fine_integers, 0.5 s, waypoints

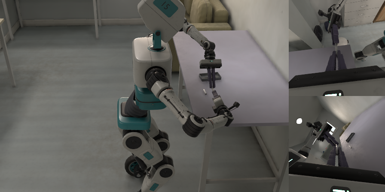R 420 -61 169, 1 100 0, 47 -1 -88, 10. L 420 9 181, 0 -70 -72, -100 0 0, 8. Base. Camera -108 -1728 1244, 5 84 -54, 100 -6 0
41960,-6126,16917,-15419,-3774,-3837,958,41958,935,18134,17650,-17729,7181,800,0,0,0

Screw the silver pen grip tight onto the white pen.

41970,-6033,16925,-15704,1503,1439,0,41926,850,18170,17617,-17695,7209,0,7,2,1
